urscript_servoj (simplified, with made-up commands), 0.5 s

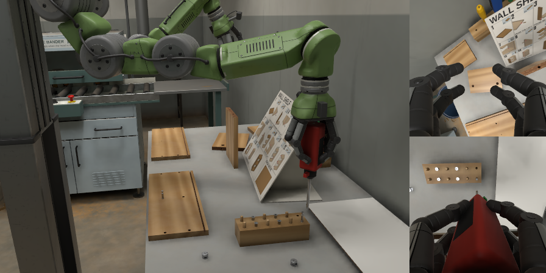R joints 19 36 42 23 43 -124 23, 631 -392 238, 1 -2 -100, 100 1 1, 20, tips 20 -17 144, 18 19 145, -18 17 145, -18 -16 144. L joints 10 -7 88 52 48 -131 95, 597 290 413, 49 9 -87, -45 -83 -34, 40, tips 18 28 147, 18 -28 147, -18 -27 147, -18 28 147. Torso joints 778. Base. Camera 295 -1155 553, 11 94 -31, 99 -12 -3
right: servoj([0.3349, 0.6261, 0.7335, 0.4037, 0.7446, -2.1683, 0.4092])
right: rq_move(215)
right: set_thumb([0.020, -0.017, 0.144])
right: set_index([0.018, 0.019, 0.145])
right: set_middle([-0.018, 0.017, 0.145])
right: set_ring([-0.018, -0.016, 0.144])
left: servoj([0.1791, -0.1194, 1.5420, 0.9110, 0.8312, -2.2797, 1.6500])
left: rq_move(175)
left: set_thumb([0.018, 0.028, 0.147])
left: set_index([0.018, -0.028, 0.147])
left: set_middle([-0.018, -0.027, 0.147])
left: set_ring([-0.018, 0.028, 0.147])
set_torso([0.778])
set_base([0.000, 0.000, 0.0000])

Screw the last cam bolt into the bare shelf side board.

right: servoj([0.3105, 0.5865, 0.7582, 0.4162, 0.7398, -2.1625, 0.4302])
right: rq_move(244)
right: set_thumb([0.018, 0.015, 0.124])
right: set_index([0.018, -0.029, 0.111])
right: set_middle([-0.018, -0.029, 0.112])
right: set_ring([-0.018, 0.028, 0.112])
left: servoj([0.1803, -0.1204, 1.5421, 0.9117, 0.8320, -2.2793, 1.6493])
set_base([0.000, 0.000, -0.0001])
